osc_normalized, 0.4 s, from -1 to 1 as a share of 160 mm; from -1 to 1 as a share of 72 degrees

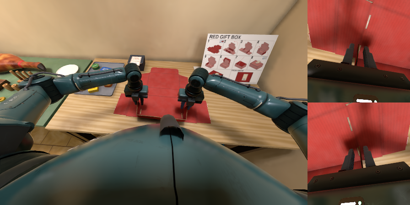R 431 -127 55, 1 0 -100, -2 -100 0, 25. L 429 134 54, 0 0 -100, 5 -100 0, 25. Base. Head 7 55. Camera 101 9 533, 58 7 -81, 12 -99 0

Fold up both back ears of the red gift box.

[0.004, -0.003, 0.082, 0.000, 0.000, 0.000, 0.53, 0.007, -0.008, 0.071, 0.000, 0.000, 0.000, 0.53, 0.000, 0.000, 0.000, 0.000, 0.000]
